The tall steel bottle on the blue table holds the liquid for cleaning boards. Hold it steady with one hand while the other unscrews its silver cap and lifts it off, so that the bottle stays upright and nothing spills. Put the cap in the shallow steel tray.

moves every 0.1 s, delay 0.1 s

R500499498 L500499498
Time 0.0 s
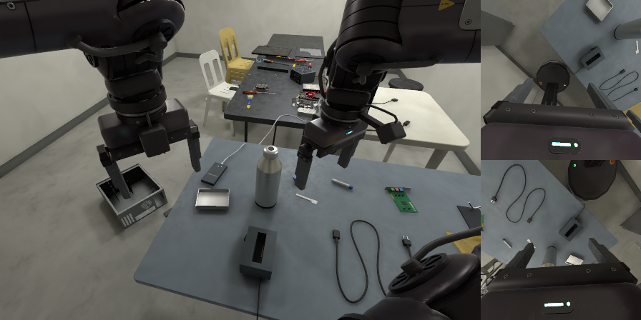C541 R542584332500600500414500448110e595504279 L467573318500600501586500551110e431504251

R500499499
R501498501501501501500
R502497504502502502500 L499500498
R503496507503502504500
R505496510503503505500
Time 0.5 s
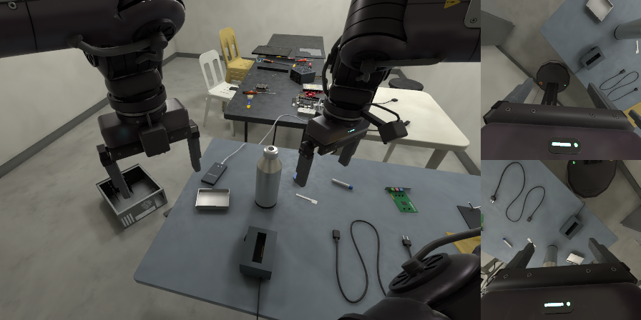C541 R543583334498600502413499450110e596504278 L467573318500600500586500551110e432504251

R507495513504504506500
R508495516505505508500e516518499
R510495518505506509500e518523501
R512496520505506509500e517524501
R511498521505506510500e517526501
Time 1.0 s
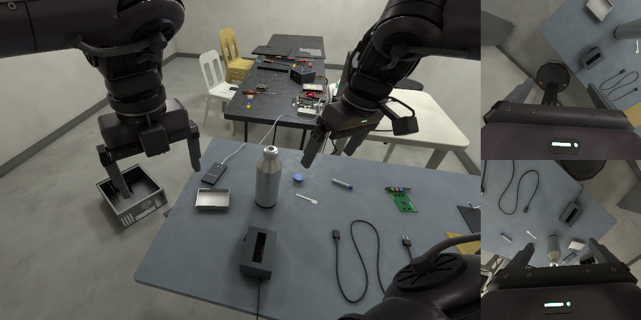C541 R547581344484598511410490457110e604513276 L467573318500600500586500551110e431504251

R511500522505506510500e516529503
R511502523505505510500e515532506
R509505524505505510500e513533508
R506508525504505509500e510534512
R503511525504503508500e506535516
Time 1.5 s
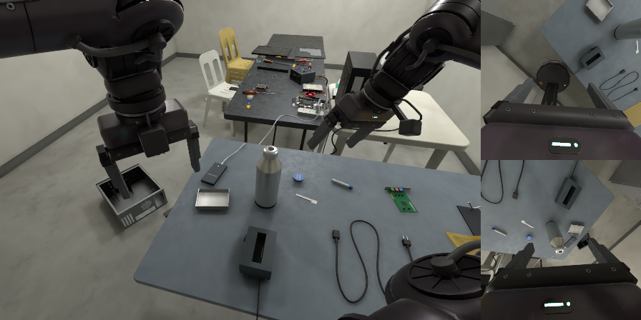C541 R553583357466592522410475465110e613529278 L467573318500600500586500551110e431504251

R499513525504502507500e503533517
R495513525503501506500e500532520
R490513525503500504500e495529525
R486512525503499503500e491526528
R483510524503498501500e488521529
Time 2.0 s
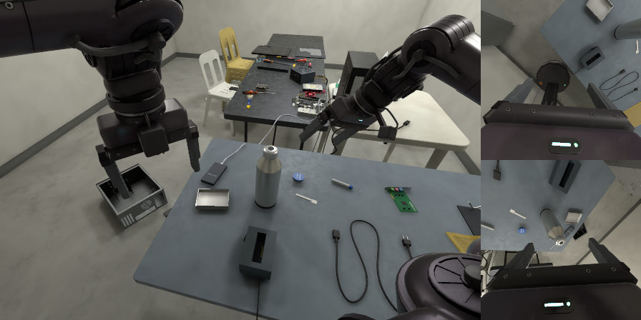C541 R550590372456586527412466465110e613547287 L467572318500600500586500551110e431504251

R481508523504498499500e485515529
R480506522504497498500e484511527
R480502521505496496500e482507527
R480498520505496495500e481502526 Le502501503
R481495520505497494500e480498523
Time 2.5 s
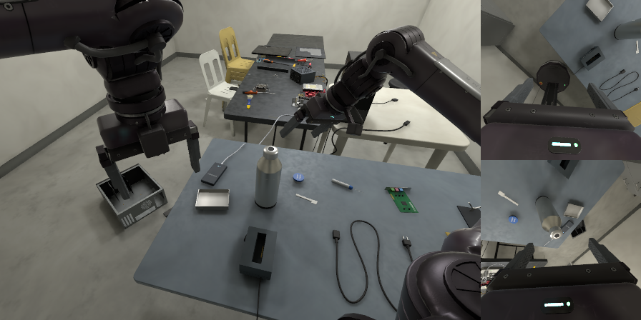C541 R540595385458585530414472458110e606555302 L467573318500600500586500551110e431504251

R483491520506497493500e479494522
R486489517506497493500e480491519
R490488515506497493500e483489515
R492487514506498493500e485490513
R494487511505499494500e486490511
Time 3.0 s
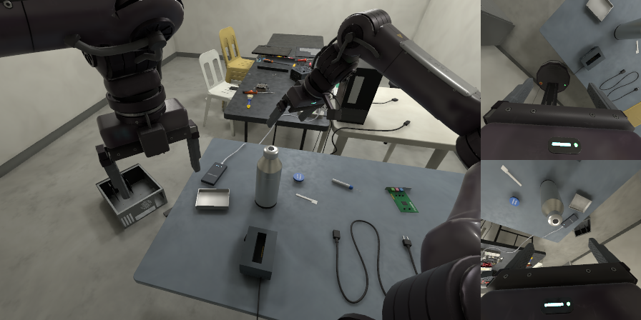C541 R533590396467587537414488451110e597551312 L467572318500600500586500551110e431504251

R495488509504499495500e488492509
R497489508504499495500e490493507
R497492505503499496500e492493505
R499494502502500498500
R499496500501500499500
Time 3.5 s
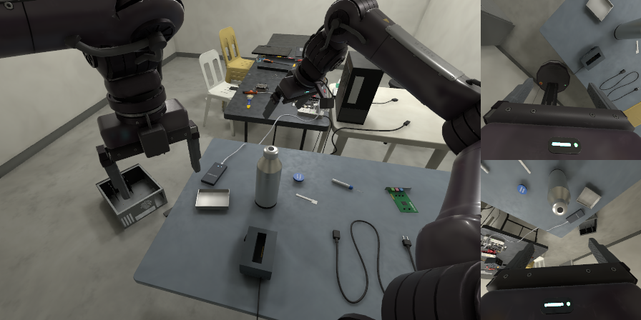C541 R531585401474587542414499449110e591546316 L467573318500600500586500551110e431504251

hold
R500499498
hold
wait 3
R499498496
hold
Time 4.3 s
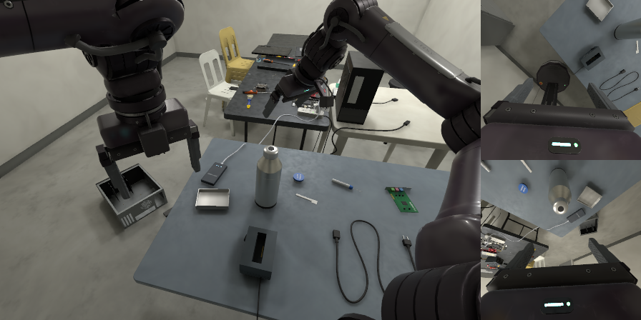C541 R531584401474587542414500449110e591546316 L467572318500600500586500551110e431504251

hold
hold
R500500498 L500500498
R499503498e499504501 L500504498e503505502
R499510498e498511501 L500511498e503512502
R500517498e498517501 L499518498e503519502
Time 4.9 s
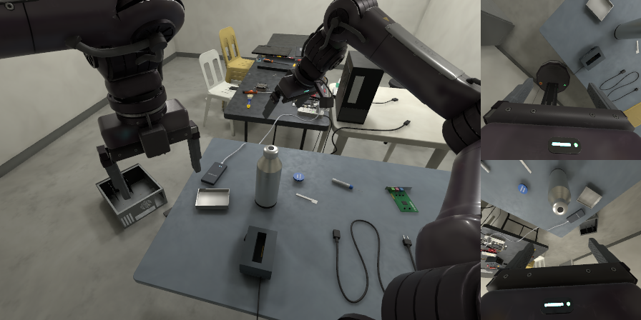C541 R531584401474587543414500449110e591545316 L467573318500600500586500551110e431503251

R500522498e499521501 L499523498e501523502
R499524498e499522501 L499525498e500524503
R499521499e499521501 L500522498e501523503
R500519498e498520501 L500519498e503521502
R500518498e498520501 L500518498e503521502
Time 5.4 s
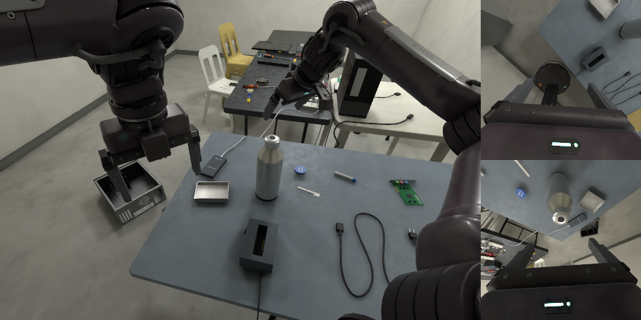C541 R531586401474587543414500449110e592545316 L467574318500600500586500551110e430503251

R500518498e498520502 L500519498e503521502
R499517498e498519502 L499519498e503520502
R499517498e498518502 L499518498e503520501
R499518498e498519501 L499518498e503521502
R499518499e498520502 L500519498e503521502
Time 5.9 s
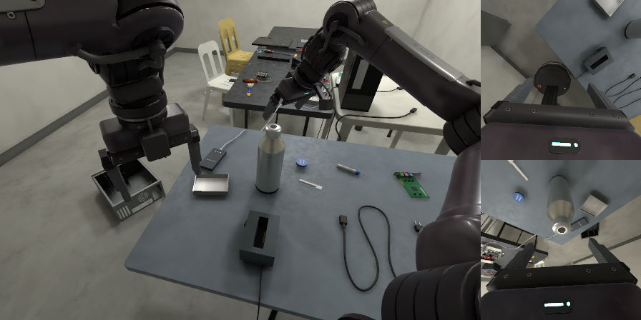C541 R531586401474587543414500449110e592545316 L467574318500600500586500551110e430503251

R500518499e498520502 L500519498e503521502
R500516498e498519501 L500516498e504520501
R500511498e497516502 L500511498e506517500
hold
hold
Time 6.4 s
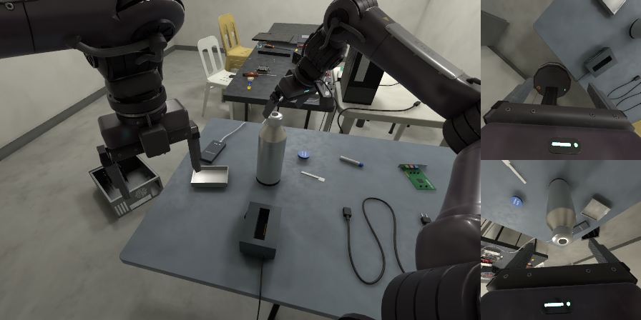C541 R531584401474587542414500449110e591545316 L467572318500600500586500551110e431503251

hold
hold
L499501498
R500500499500501500470 L500502499501501500500
R498500499499504499500 L504506506505504500500e498502500
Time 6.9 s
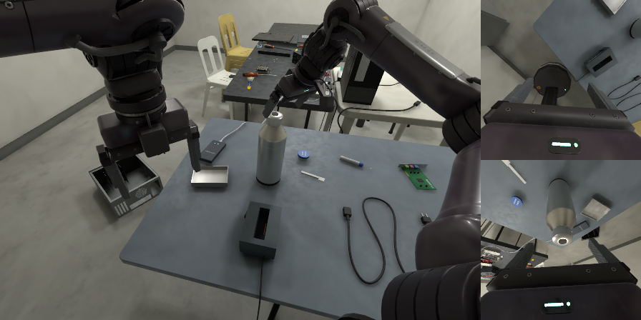C541 R531584401474587543414500449110e591546316 L467573318500600501586500551110e431504251

R497501499498507498500e490492506 L508512513511508500500e494502499
R496501500497511497500 L512519521516512500500e486508502
R494501500495514497500e481484509 L517523526520515499500e481516508
R494504501494515498500e478480509 L519525529522517499500e480522511
R496504502494515498500e477480508 L520524530522517499500e481525512
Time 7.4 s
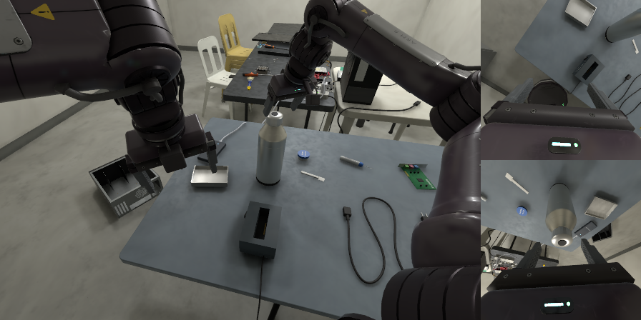C541 R529585402486590540406500466080e586541319 L474582329503596527595489530110e425507252

R498504502494515498500e475481508 L521523529522517499500e484523511
R498505501494515499500e473483508 L521523528523517499500e488521509
R497506501494515499500e472486507 L521523528523517499500e490522509
R498507501494515499500e470489508 L521522528523518499500e491525511
R498507502495514500500e473492507 L520522527523518499500e493527512
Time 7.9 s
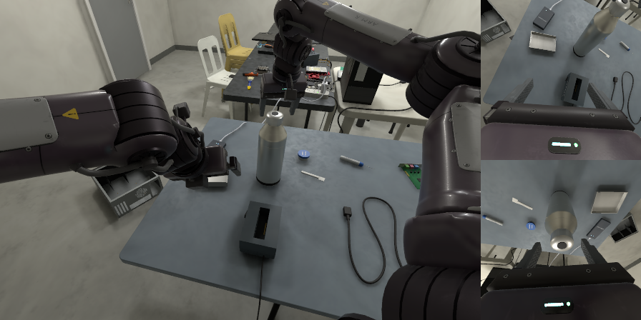C541 R528589404498595531400500494080e573531323 L486595345519578560598482492110e418518257

R499508501495512500490e477496506 L520523527523517499500e495529512
R499508500496508500500e481499505 L522522526522517499500e499532515
R500508500498506500500e486501504 L522521525522517499500e503535515
R500507500e490501503 L518519522521515500500e506534514
R500506500e493501502 L515516518518513500500e508531514
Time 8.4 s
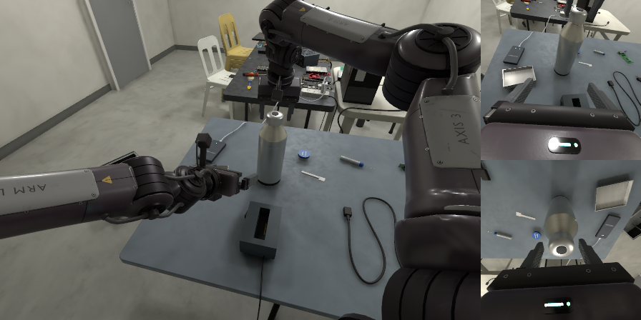C541 R528594405504597524401501512070e564528325 L498607360543549576589491456110e416533264

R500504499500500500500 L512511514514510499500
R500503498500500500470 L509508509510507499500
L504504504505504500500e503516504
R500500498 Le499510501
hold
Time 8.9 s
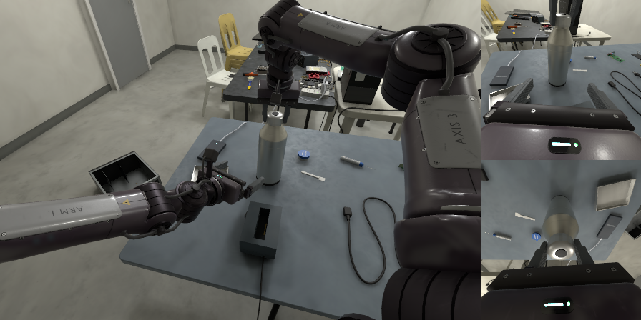C541 R528596406504597524401500513051e563528325 L503612366554534577582500443110e420546268

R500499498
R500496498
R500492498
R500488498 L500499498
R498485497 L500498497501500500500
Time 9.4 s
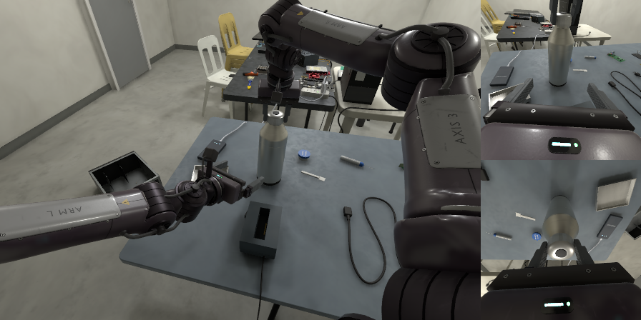C541 R528594405504597524401501512051e562528324 L503612366554535577582500443110e419546267

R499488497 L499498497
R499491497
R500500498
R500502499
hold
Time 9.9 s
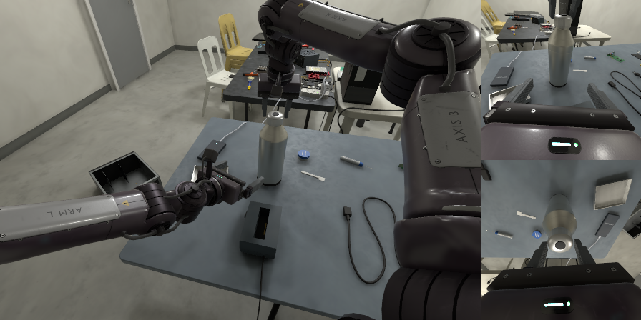C541 R528591406504597524401501512054e562527325 L503612366554534577582500443110e419547268

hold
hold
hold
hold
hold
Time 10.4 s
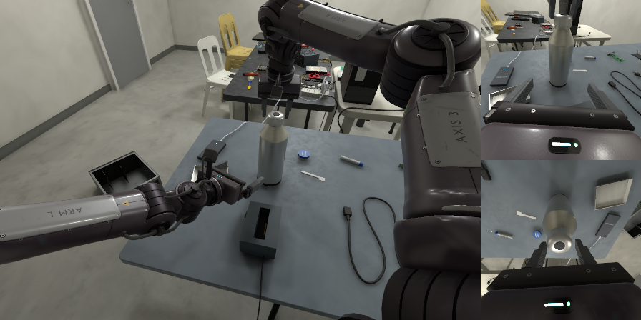C541 R528592406504597524401501512057e562527325 L503612366554534577582500443110e419547268

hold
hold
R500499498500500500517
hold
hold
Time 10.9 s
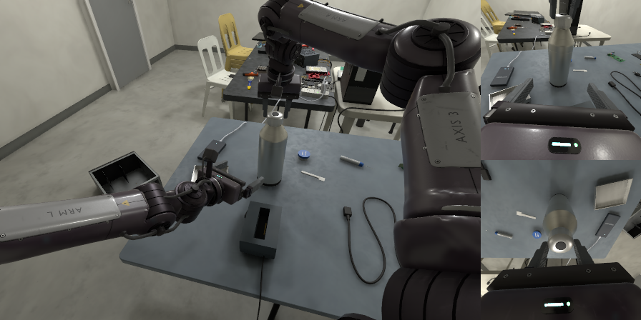C541 R528592406503597524401500512051e562527325 L503612366554534577582500443110e419547268

hold
hold
hold
R500500498
R500505497
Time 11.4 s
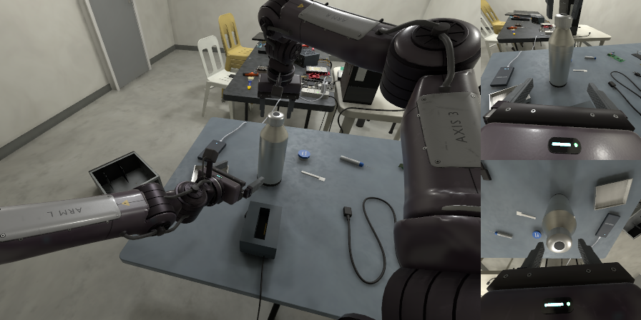C541 R528592406503597524401500512068e562527325 L503612366554534577582500443110e419547268

R501510497
R502509497
R501506498
R500502498
hold
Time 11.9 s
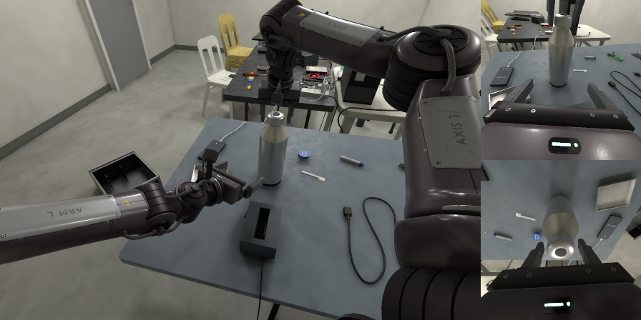C541 R528596405503597524401500512068e564529325 L503612366554534577582500443110e419547268

R500499497500500500472
hold
hold
hold
hold
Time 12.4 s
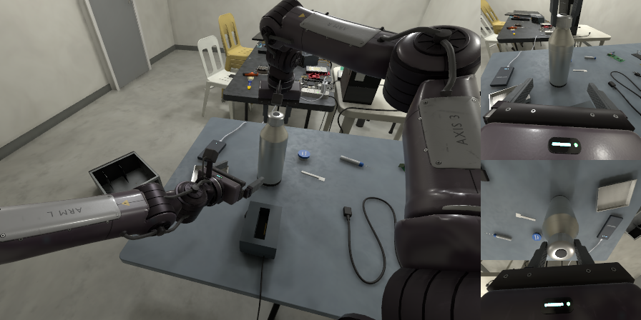C541 R528596405503597524401500512051e564529325 L503612366554534577582500443110e419547268

hold
R500498499
R500494499
R500490498
R499486497
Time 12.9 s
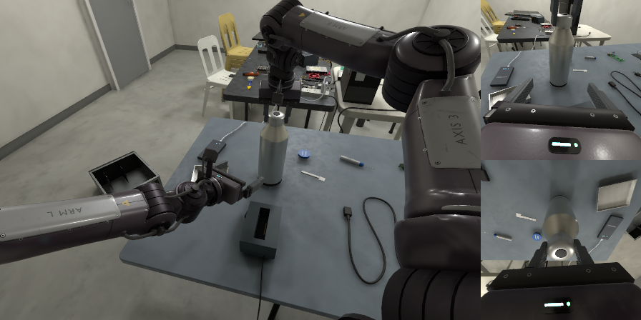C541 R529596405504597523401501512051e564529325 L503612366554534577582500443110e419547268

R498486497
R499488497
hold
hold
hold
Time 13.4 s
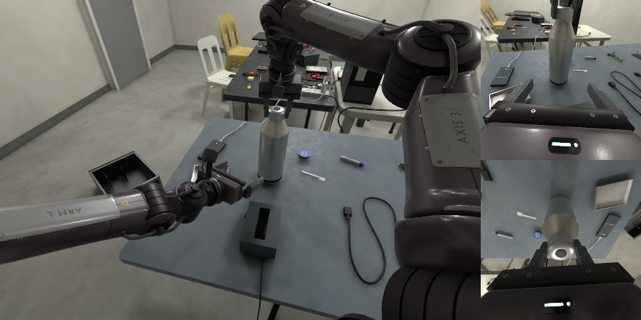C541 R528592405503597524401500512051e563527325 L503612366554534577582500443110e419546268

hold
R499496495
R495496489
R490496482
R485496474e506495496
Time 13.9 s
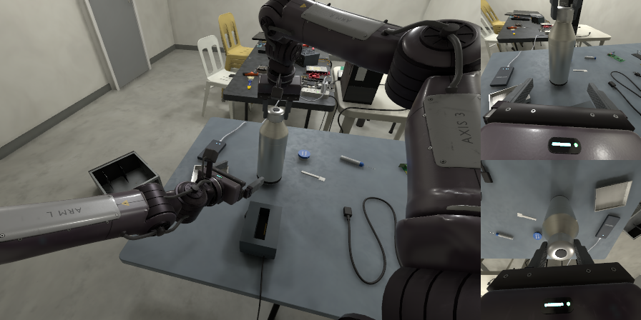C541 R527592403504597524401501512051e564527324 L503612366554534577582500443110e419546267

R481497467e507492495
R479497463e505492495
R479497465e502493496
R484501473e498493497
R489506481e497493497
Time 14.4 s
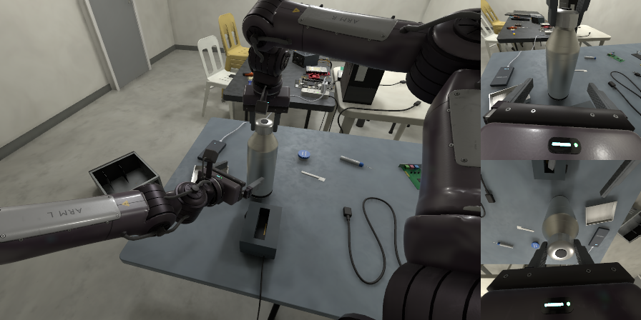C541 R516592386503597524401500512051e569524321 L503612366554534577582500443110e419547268

R495507490e497498500
R499507496500500500517e497501502
hold
R500499498
hold
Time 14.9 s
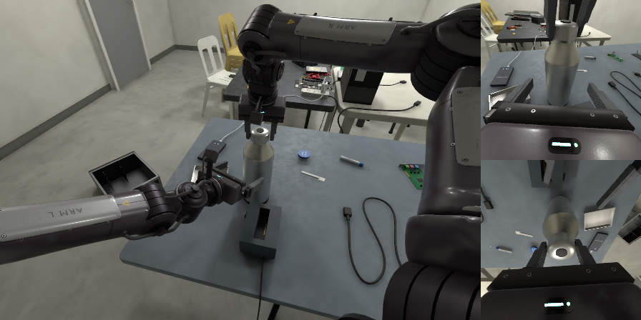C541 R515596383503597524401500513062e569523320 L503612366554534577582500443110e419547268

hold
hold
hold
hold
R500499497497503500500 L506500508
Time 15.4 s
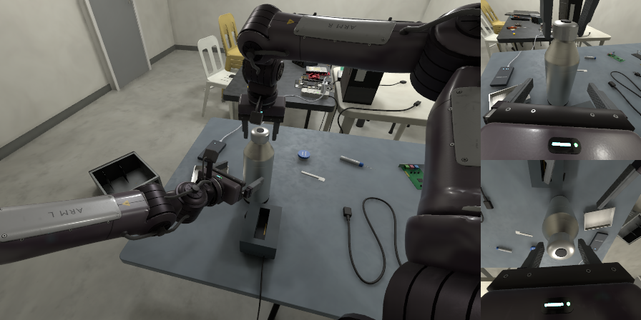C541 R515596384503597524401500513068e569523321 L503613366554534577582500443110e419547268

R500499497493507501500 L513501519
R500499498490510502500 L519502526e520527509
R500499498489512502500e479498504 L520503528e523533509
R499498497491511503500 L517503525e527527508
R499497497493509503500 L514501520e527520506
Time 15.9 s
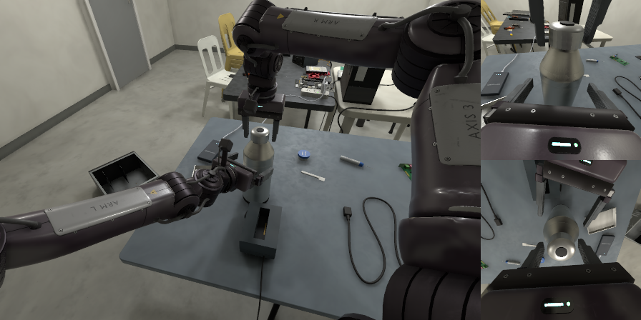C541 R515596383503600508404501528068e563522322 L512614378554534577582500443110e427557271

R500497497494506502500 L511500514e522518504
R500498497496504501500 L508500508500500500500e516513502
L503499503e510507501
R499499498500501500500
hold
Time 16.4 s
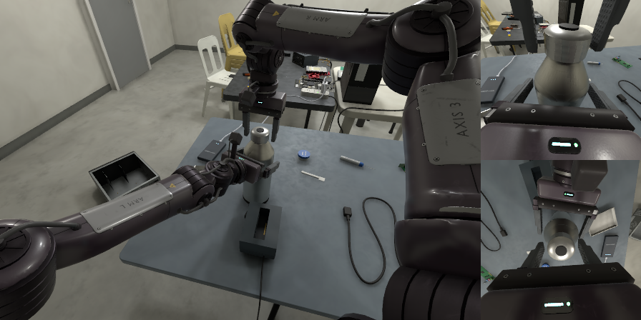C541 R514596382500600500407500537068e559521323 L516615385554534577582500443110e436564273

L500499498500500500468
hold
hold
hold
hold
hold
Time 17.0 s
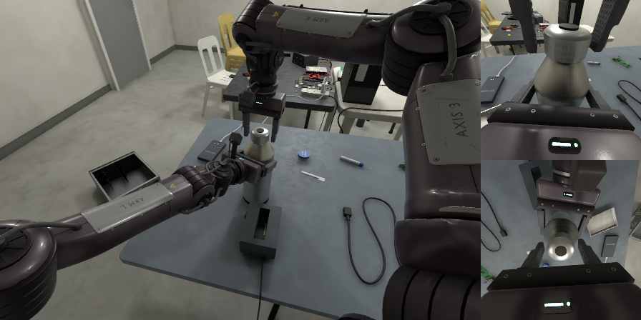C541 R514596383500600500407500537068e559521323 L516615385554534577582500443092e437564273

hold
hold
hold
hold
L499498497
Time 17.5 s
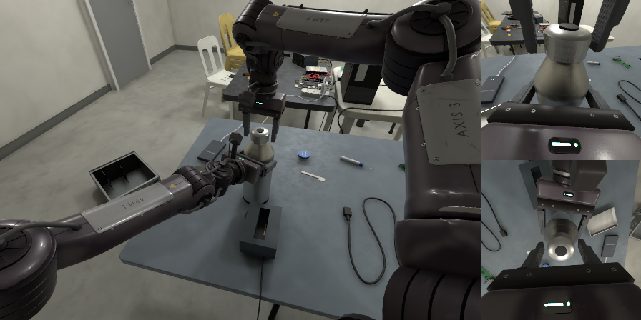C541 R514596383500600500407500537068e559521323 L516615385554534577582500443091e437564273

hold
hold
R500499498500500500472
hold
hold
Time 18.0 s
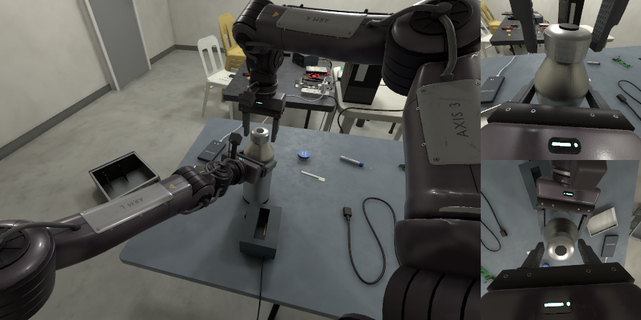C541 R514596383500600500407500537068e559521323 L516615385554534577582500443091e436564273

hold
hold
hold
hold
hold
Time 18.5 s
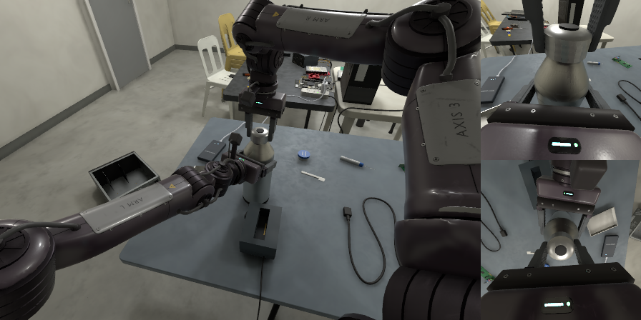C541 R514596383500600500407500537051e559521323 L516615385554534577582500443091e436564273

R500499498500498500500
R500499497500491500500
R500499497500481500500e493496499
R500499498500468500500
R500499498500458500500
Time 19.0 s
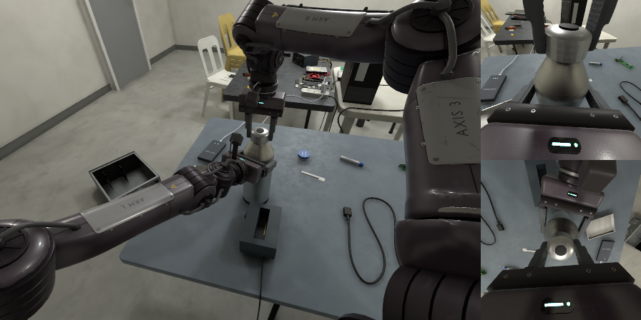C541 R514596383500600500402500521051e558520322 L516615385551534579584500445091e436563273

R500499498500450500500
R500499497501446500500e494492497
R500499497501445500500
R500499498500445500500
R501499498500446500500 L499498498
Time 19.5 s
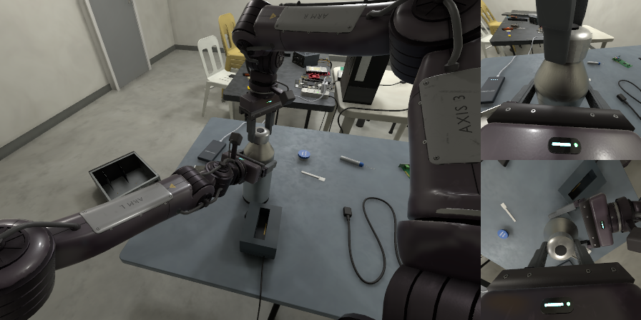C541 R514595383500600500435500424051e557515320 L516615385554534577582500443091e436563273

R501499498500446500500
R500499498500446500500
R500499498500446500500
R500499498500445500500
R501499498500445500500
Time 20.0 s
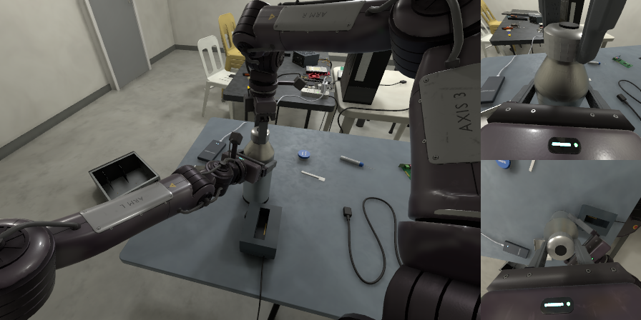C541 R514595382500600500522500402051e556514319 L516615385553535577582500443091e436563273

R501499498500446500500
R501499498500446500500
R501499499500445500500
R500499499500446500500
R500499498500446500500
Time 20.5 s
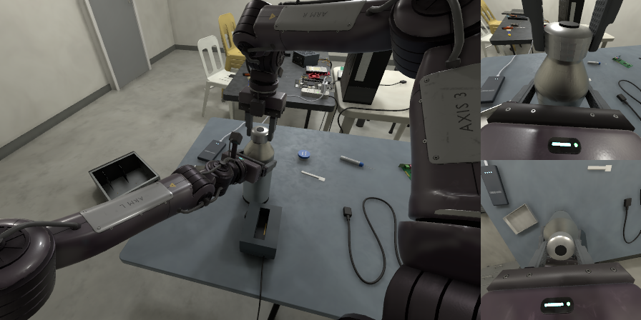C541 R514595382500600500595500469051e556514319 L516615385553535577582500443091e436563273

R500499498500445500500
R501499498500445500500
R500499499500446500500
R500499499500446500500
R500499498500446500500
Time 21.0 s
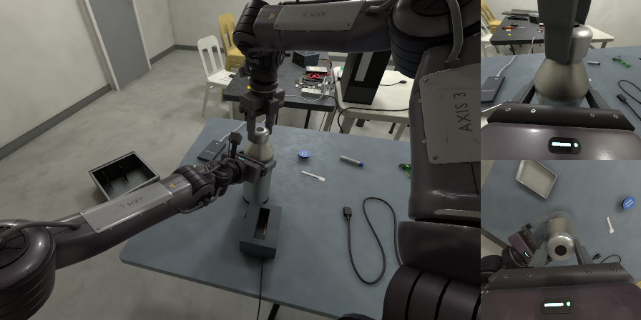C541 R514595382500600500575500566051e556514319 L516615385554535577582500443091e436563273

R500499498500445500500
R500499498500445500500
R500499498500446500500
R500499498500447500500
R500499498500452500500
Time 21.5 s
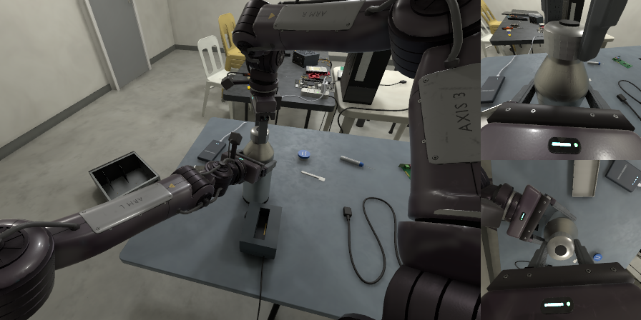C541 R514595382500600500482500598051e556514319 L516615385554534577582500443091e436563273

R500499498500461500515
R500499498500477500500
hold
hold
hold
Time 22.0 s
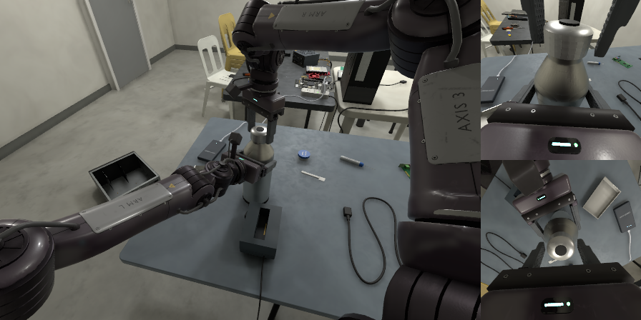C541 R514595382500600500439500579066e556514319 L516615385554534577582500443091e436563273

hold
hold
hold
R500499498500517499500
R500499498500535499500
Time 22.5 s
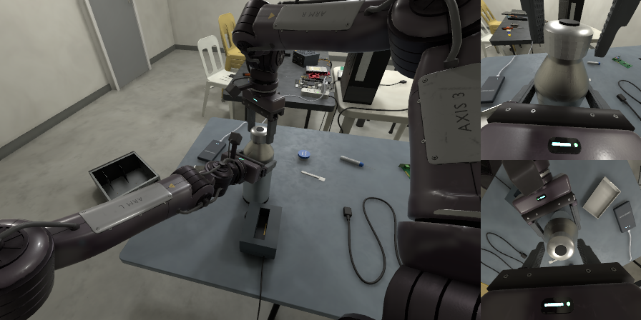C541 R514595382500600500442500581066e556514319 L516615385554534577582500443091e436563273

R499499498500544500500
R500499498501549500500
R500499497501550500500
R500498497500550500500
R500499498500551500500
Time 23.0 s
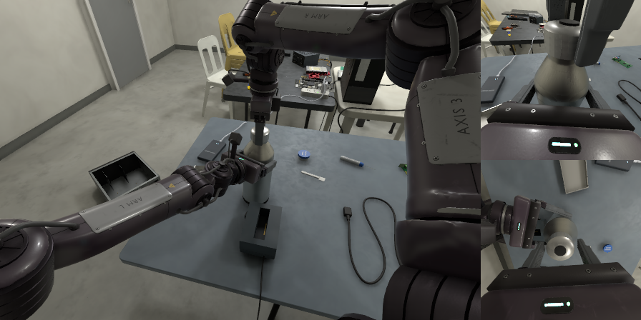C541 R515595382500600500526500597066e558518321 L516615385554534577582500443091e436563273

R499499498500551500500
R499499498500551500500
R499498498500550500500
R500499498500550500500
R500499498501551500500
